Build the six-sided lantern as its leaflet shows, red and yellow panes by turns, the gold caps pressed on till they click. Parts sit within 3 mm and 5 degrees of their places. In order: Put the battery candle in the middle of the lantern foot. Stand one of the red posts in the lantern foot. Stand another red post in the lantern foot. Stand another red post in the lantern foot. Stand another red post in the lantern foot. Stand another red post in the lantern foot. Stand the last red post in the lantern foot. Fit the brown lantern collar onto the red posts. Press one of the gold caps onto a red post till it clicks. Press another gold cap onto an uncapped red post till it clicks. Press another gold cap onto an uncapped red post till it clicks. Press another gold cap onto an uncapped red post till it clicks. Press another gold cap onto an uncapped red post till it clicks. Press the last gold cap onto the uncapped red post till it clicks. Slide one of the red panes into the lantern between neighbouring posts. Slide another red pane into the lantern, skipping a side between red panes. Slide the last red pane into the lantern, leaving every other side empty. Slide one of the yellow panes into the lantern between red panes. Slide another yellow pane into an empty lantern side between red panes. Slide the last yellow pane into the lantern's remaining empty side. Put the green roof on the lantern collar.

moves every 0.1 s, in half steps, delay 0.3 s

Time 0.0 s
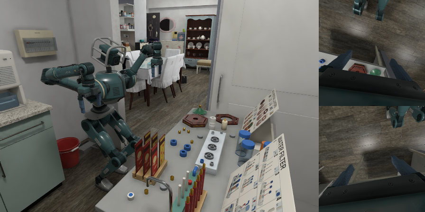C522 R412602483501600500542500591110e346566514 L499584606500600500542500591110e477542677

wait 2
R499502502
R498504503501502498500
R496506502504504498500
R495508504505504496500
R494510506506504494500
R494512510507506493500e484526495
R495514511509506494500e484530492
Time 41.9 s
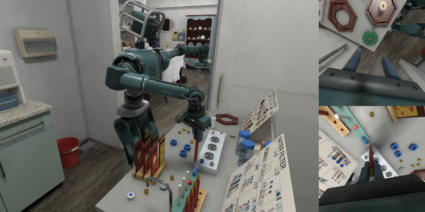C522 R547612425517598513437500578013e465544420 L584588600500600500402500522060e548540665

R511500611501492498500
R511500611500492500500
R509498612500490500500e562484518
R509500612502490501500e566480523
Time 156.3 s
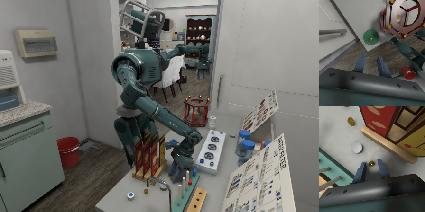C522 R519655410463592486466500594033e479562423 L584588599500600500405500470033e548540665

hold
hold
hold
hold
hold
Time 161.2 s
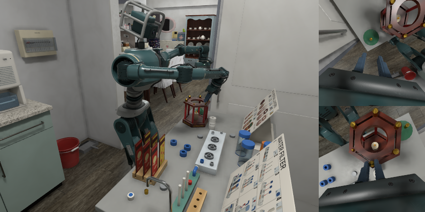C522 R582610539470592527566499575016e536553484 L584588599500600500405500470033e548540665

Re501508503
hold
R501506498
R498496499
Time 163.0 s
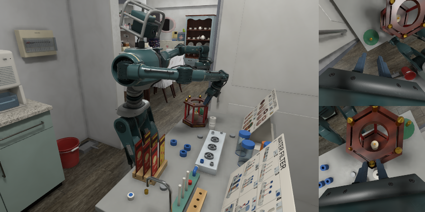C522 R582614539470592527566499575030e536555484 L584588599500600500405500470033e548539665

R499458497
R500458486
R498474470
R499490442500498500500
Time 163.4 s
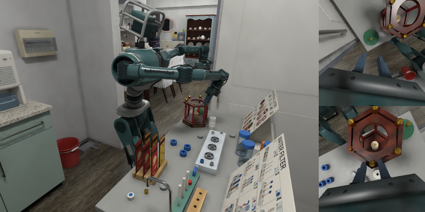C522 R582611539470592527566500575033e536554484 L585588599500600500405500470033e548539665

R499500419500496500500e485494448 Le501500498
R497508399500496500500e481496436
R496512391501496503500e481500441
R497514389501494503500
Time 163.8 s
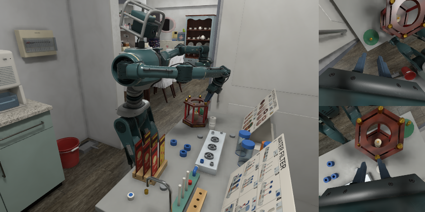C522 R582607531470592527565499576033e535551479 L584588599500600500405500470033e548539665

R498516387500494500500
R498516387
R496518386500496500500
R495518388499494502500
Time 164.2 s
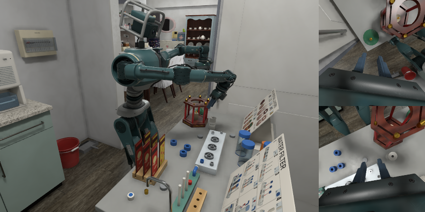C522 R581609508469591526562499578033e530551466 L584588599500600500405500470033e548539665

R494518390499494502500e480502471
R488518391498496499500
R482518389498496499500
R474520391500494500500
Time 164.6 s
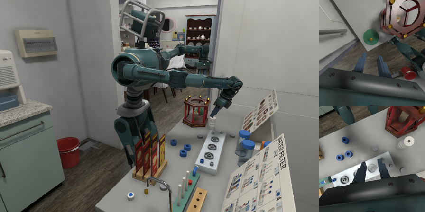C522 R580613485468591525560499580033e525554457 L584588599500600500405500470033e548539665

R470520394500494500500
R461518397
R457518407499496502500e466498464
R469512440e481494478
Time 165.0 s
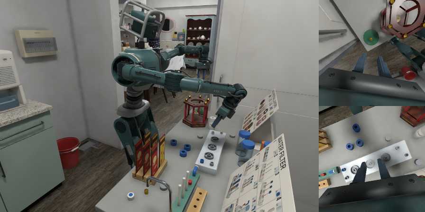C522 R576616462467591524557499582033e521555450 L584588599500600500405500470033e548540665

R491504477e490498494
hold
hold
R476508463500498500500
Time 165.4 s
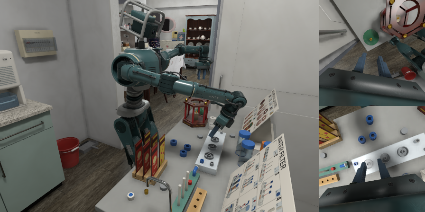C522 R569619446467591523555499583033e514555443 L584588599500600500405500470033e548539665

R449516427500496500500
R429520410500496500500
R425520417500494500500
R420518424e434498454
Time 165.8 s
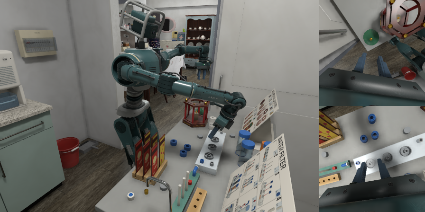C522 R566620442466591522554500584033e513556442 L585588600500600500405500470033e548540665

R414518429500496500500e426494456
R410518433500494500500e424494459
R406518439500494500500e424496464
R404518442500496500500
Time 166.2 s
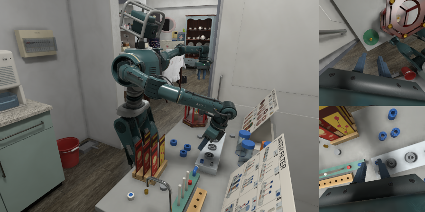C522 R550625425466592521552499586033e500557432 L585588599500600500405500470033e548540665

R405518445500496500500
R402518445499496502500
R403518448499494502500
R403522448
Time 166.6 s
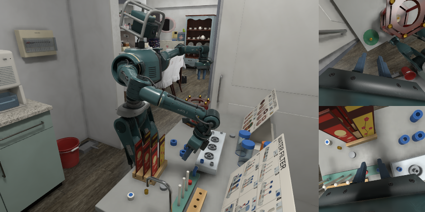C522 R531628412466592520549499587033e484556424 L585588599500600500405500470033e548539665

R403526448500496500500
R405530447500496500500
R411536451500494500500
R426544460
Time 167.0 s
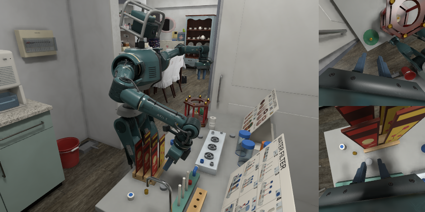C522 R510633401465592518546500589033e467556420 L584588599500600500405500470033e548539665

R449546472500496500500
R475544484e507508500
R490538494
R501526498
